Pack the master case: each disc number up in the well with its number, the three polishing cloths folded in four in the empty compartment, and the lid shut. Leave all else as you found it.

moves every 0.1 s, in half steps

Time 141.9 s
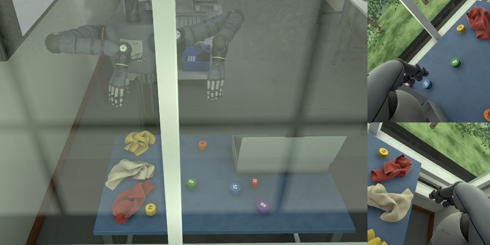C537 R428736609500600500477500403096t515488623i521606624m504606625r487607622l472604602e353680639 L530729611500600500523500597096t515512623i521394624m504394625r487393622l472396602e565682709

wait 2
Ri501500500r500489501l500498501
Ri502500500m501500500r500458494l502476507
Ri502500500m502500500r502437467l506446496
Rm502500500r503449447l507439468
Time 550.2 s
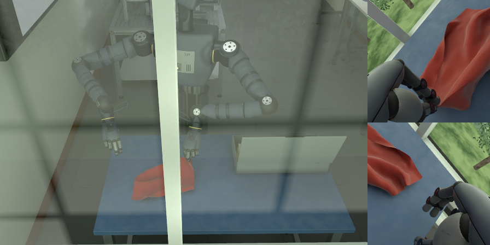C537 R419784575500600500531500405040t515519624i524574625m506574625r490540567l479539559e368724665 L502796570500600500532500595000t512460624i523455624m507450626r490457556l478458551e590732584

L500500500
hold
hold
hold
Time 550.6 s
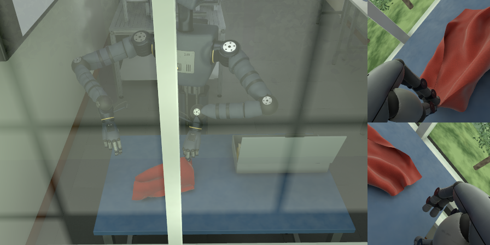C537 R419784575500600500531500405040t515519624i524574625m506574625r490540567l479539559e368724665 L502796570500600500533500594000t512460624i523455624m507450626r490457556l478458551e590732584

hold
hold
R509508495m500501500
R521518487
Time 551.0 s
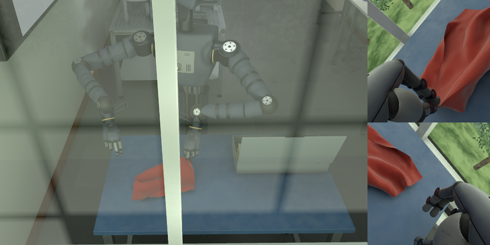C537 R420786574500600500531500405040t515519624i524574625m506574625r490540567l479539559e369724664 L502795570500600500533500594000t512460624i523455624m507450626r490457556l478458551e590732584

R535528479502498499500
R544534474502496501500e522522454
R548538473502496501500e525522451
R548538471
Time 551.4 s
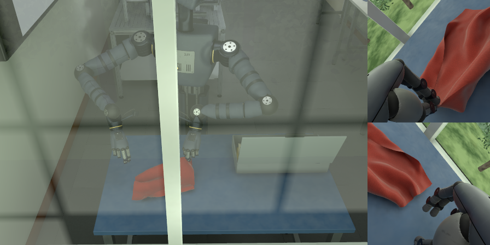C537 R428792569500600502533502406040t515519624i524574625m506575625r490540567l479539559e373729655 L502796570500600500533500594000t512460624i523455624m507450626r490457556l478458551e590732584

R548538473500496500500
R547540475501496502500
R543540477
R539540478500498500500
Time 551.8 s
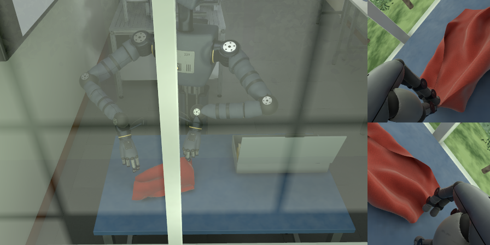C537 R439802563499600502535503406040t515519624i524574625m506575625r490540567l479539559e380735646 L502796570500600500533500594000t512460624i523455624m507450626r490457556l478458551e590732584

R535540483
R528540488500500500500
R518536490
R511532495
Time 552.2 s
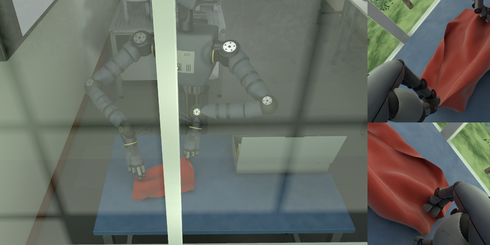C537 R445810560499600503536503407040t515519624i524574625m506575625r490540567l479539559e386741642 L502796570500600500533500594000t512460624i523455624m507450626r490457556l478458551e590732584

R505526496
R502522499
R500516500
R500510500
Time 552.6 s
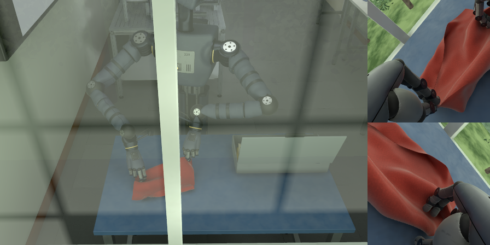C537 R445814560499600503536503407040t515519624i524574625m506575625r490540567l479539559e388743641 L502796570500600500533500594000t512460624i523455624m507450626r490457556l478458551e590732584

R500506500
R501506502
hold
Ri500501501
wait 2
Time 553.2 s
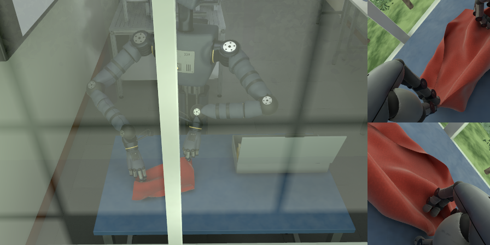C537 R445815560499600502536502407040t515519624i523574626m506575625r490540567l479539559e388744642 L502796570500600500533500594000t512460624i523455624m507450626r490457556l478458551e590732584

Ri501502500
Rt500504501i501495500m500496501
hold
Rt500505500i500495500m500495500
Rt500506500i500494500m500495500
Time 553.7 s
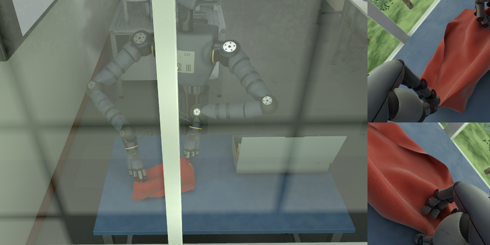C537 R445815560499600502536502407031t515523625i524569625m506570625r490540567l479539559e388744642 L502796570500600500533500594000t512460624i523455624m507450626r490457556l478458551e590732584

Rt500505500i500495500m500495500
Rt500505500i500495500m500495500
Rt500505500i500495500m500495500
Rt499505500i500495500m500495500
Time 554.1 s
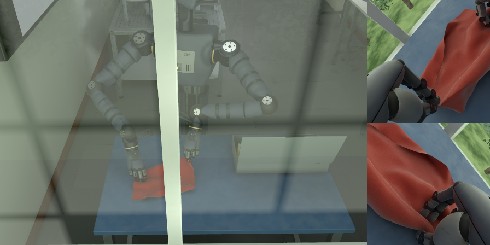C537 R445815560499600502536502407018t516530625i524562625m506563625r490540567l479539559e388744642 L502796570500600500533500594000t512460624i523455624m507450626r490457556l478458551e590732584

Rt499505500i500495500m500495500
Rt500505500i500495500m500495500
Rt500506500i500495500m500495500
Rt500506500i500495500m500495500
